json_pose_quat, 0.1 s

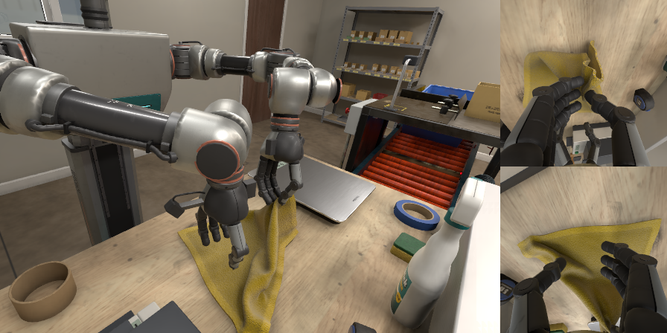R 660 -68 84, 1 3 -100, -96 29 0, 54, tips 0 -37 145, 23 35 147, 0 35 146, -23 35 147. L 660 94 124, 18 -17 -97, 98 3 18, 5, tips 0 11 145, 23 -9 146, 0 -12 148, -23 -9 146. Camera 912 -320 445, -56 68 -46, 74 67 8
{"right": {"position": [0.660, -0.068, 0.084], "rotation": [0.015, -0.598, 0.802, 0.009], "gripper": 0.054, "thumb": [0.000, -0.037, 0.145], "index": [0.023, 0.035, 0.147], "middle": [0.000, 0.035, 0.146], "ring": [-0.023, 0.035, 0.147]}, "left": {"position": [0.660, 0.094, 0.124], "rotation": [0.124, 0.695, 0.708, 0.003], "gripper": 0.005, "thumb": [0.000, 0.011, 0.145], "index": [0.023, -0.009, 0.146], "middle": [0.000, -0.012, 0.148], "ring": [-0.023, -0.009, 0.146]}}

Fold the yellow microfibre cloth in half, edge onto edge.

{"right": {"position": [0.659, -0.067, 0.083], "rotation": [0.012, -0.604, 0.797, 0.010], "thumb": [0.000, -0.036, 0.145]}, "left": {"gripper": 0.000, "thumb": [0.000, 0.009, 0.144], "middle": [0.000, -0.010, 0.147]}}
